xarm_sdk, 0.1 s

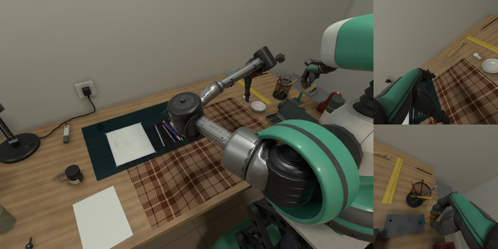R 480 -495 137, 1 0 -100, 86 -50 0, 10, tips 15 35 123, 24 59 125, 6 59 124, -10 43 56, -22 42 51. L 495 -43 228, 0 0 -100, -100 0 0, 96, tips 15 12 123, 21 -106 124, 4 -106 125, -13 -107 122, -28 -104 102. Base. Camera -58 508 738, 64 -35 -68, -47 -88 1
right.set_servo_cartesian([480.2, -495.4, 136.5, 179.8, -0.3, 59.7])
right.set_gripper_position(85)
right.move_thumb(15.1, 34.6, 123.5)
right.move_index(23.9, 58.9, 124.9)
right.move_middle(6.4, 59.4, 124.1)
right.move_ring(-9.8, 43.1, 55.7)
right.move_little(-22.0, 41.5, 51.1)
left.set_servo_cartesian([495.0, -43.1, 227.5, 180.0, 0.0, -90.0])
left.set_gripper_position(850)
left.move_thumb(15.1, 12.0, 123.1)
left.move_index(21.1, -105.7, 124.2)
left.move_middle(4.0, -106.2, 125.3)
left.move_ring(-12.5, -106.9, 121.6)
left.move_little(-28.1, -104.4, 102.2)
base.move(0.0, 0.0, 0.0)

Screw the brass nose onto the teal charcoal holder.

right.set_servo_cartesian([481.3, -496.1, 136.1, 179.8, -0.3, 31.7])
right.set_gripper_position(0)
right.move_thumb(17.1, 54.6, 116.5)
right.move_index(21.9, 47.9, 120.9)
right.move_middle(5.4, 51.4, 121.1)
right.move_ring(-9.9, 43.3, 55.6)
right.move_little(-21.3, 40.7, 51.4)
left.set_servo_cartesian([495.1, -43.1, 227.1, 179.9, 0.0, -90.0])
base.move(-0.1, -0.1, 0.0)
